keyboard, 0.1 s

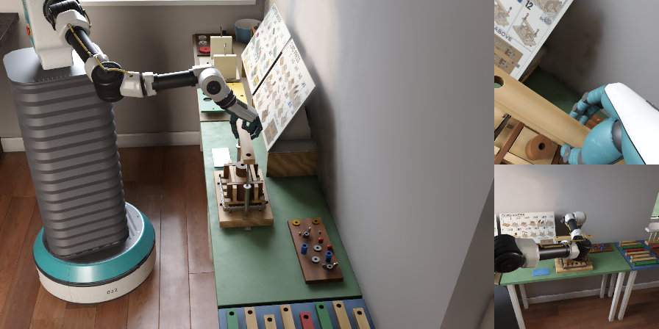R 21 925 1504, 0 100 0, 99 0 11, 32, tips 15 23 124, 24 70 125, 6 70 125, -10 43 56, -22 42 51. Base. Camera 1195, 2 57 82, 100 -3 0

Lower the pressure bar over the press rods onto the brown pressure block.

> f3 x15
